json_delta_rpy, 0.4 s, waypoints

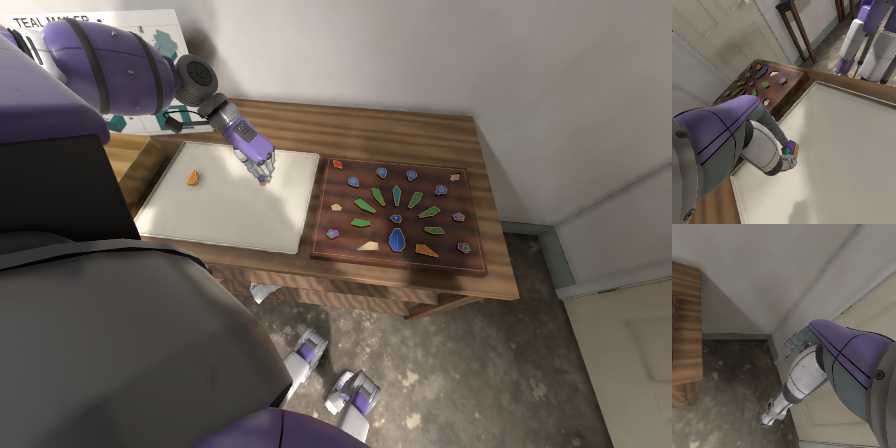R 401 -359 342, 0 0 -100, 99 -17 0, 96, tips 15 -12 123, 21 106 124, 4 106 125, -13 107 122. L 321 413 75, -1 1 -100, -18 98 1, 9, tips 16 -29 124, 15 -60 125, 7 -45 64, -10 -42 56. Base. Head 37 62. Camera 137 39 517, 38 29 -88, 61 -79 0

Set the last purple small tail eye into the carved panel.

{"right": {"position": {"x": 0.0, "y": -0.1, "z": 0.0}}, "left": {"position": {"x": 30.2, "y": -84.1, "z": -0.2}, "rotation": {"roll": -0.3, "pitch": -0.5, "yaw": 28.3}, "grip": 0.00, "thumb": {"thumb_x": 1.9, "thumb_y": -18.4, "thumb_z": -5.9}, "index": {"index_x": 3.5, "index_y": 17.5, "index_z": -6.2}, "middle": {"middle_x": 0.0, "middle_y": 0.0, "middle_z": -0.1}, "ring": {"ring_x": 0.1, "ring_y": 0.8, "ring_z": 0.8}}, "base": {"forward": -0.1, "left": 0.0, "turn_left": 0.0}, "head": {"pan": -0.1, "tilt": -0.1}}
